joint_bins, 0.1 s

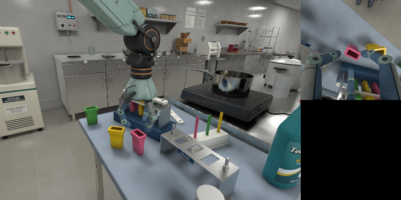R joints 15 29 91 3 53 -87, 505 -141 117, 0 0 -100, 34 94 0, 57, tips 0 -36 146, 32 19 146, -32 19 146. Torso joints 272. Base. Camera 108 -402 380, 81 46 -36, 51 -86 4

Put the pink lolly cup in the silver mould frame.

128 128 128 128 127 128 103 128 128 128 128 128 128 128 128 128 128 128 128 128
